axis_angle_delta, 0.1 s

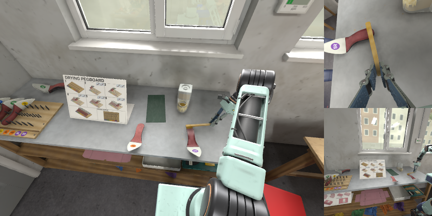R 526 -136 49, -28 45 -85, 96 13 -24, 13. Base. Head 6 49. Camera -1 143 764, 65 7 -75, 10 -99 0

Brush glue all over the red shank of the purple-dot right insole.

position: -3.8 -0.1 0.9; rotation: 0.09 -1.00 0.00 1.4; gripper: 0.9
base: 0.0 0.0 0.0
head: -0.2 -0.1
